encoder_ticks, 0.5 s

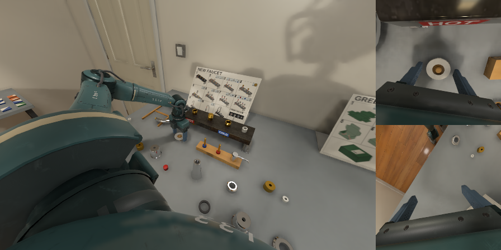R joints 138 55 -112 95 -62 106 -117, 417 -308 394, 0 1 -100, 42 91 1, 110. L joints 94 76 -121 91 -89 63 15, 407 476 21, 0 0 -100, 0 -100 0, 76. Torso joints 456. Base. Head 47 40. Camera 87 62 533, 52 56 -64, 73 -68 0
3621,2677,774,3129,1346,3254,721,110,3115,2907,671,3083,1030,2761,2219,76,456,0,0,2048,2585,2504

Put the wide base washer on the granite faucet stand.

3621,2678,774,3129,1346,3254,721,110,3116,2907,670,3082,1030,2760,2219,67,455,0,0,2048,2583,2504
